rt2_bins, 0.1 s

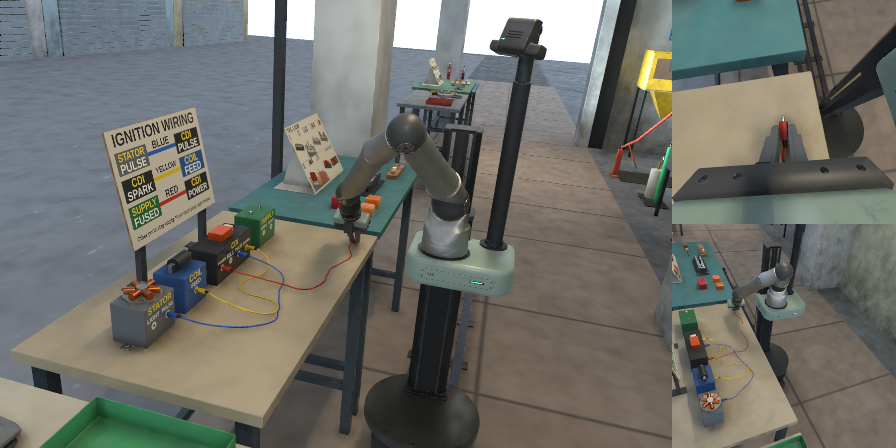R 4 -299 858, -50 3 -87, 7 100 0, 11. Camera 1723 100 1585, -90 -25 -36, -29 96 6

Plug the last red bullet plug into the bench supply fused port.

0 129 126 134 128 128 133 255
